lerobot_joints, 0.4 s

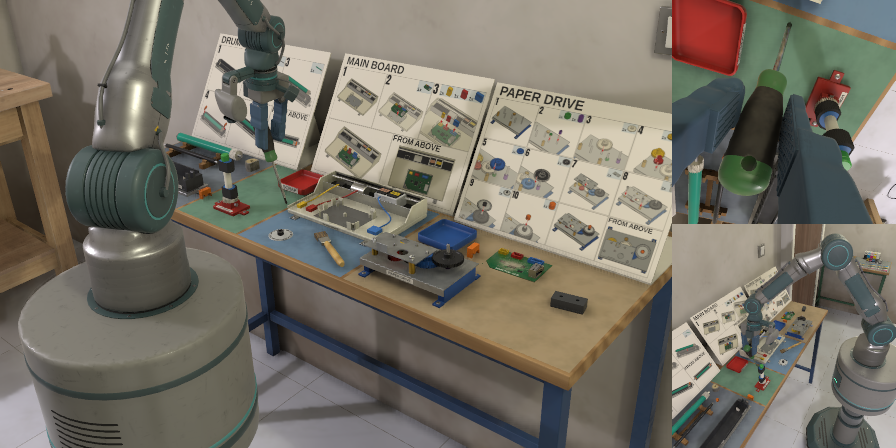R joints -1 32 100 10 44 -73, 602 41 149, 6 12 -99, -92 39 -1, 31. Torso joints 219. Base. Camera -819 -651 741, 83 31 -46, 32 -94 -6
{"j1.pos": -1.2, "j2.pos": 31.9, "j3.pos": 100.2, "j4.pos": 9.7, "j5.pos": 44.3, "j6.pos": -72.7, "grip.pos": 34, "t1.pos": 219.1, "forward.pos": 0.0, "left.pos": 0.0, "turn_left.pos": 0.0}

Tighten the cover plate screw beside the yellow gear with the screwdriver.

{"j1.pos": 2.8, "j2.pos": 29.4, "j3.pos": 102.4, "j4.pos": 20.9, "j5.pos": 44.3, "j6.pos": -84.4, "grip.pos": 20, "t1.pos": 219.3, "forward.pos": 0.0, "left.pos": 0.0, "turn_left.pos": 0.0}
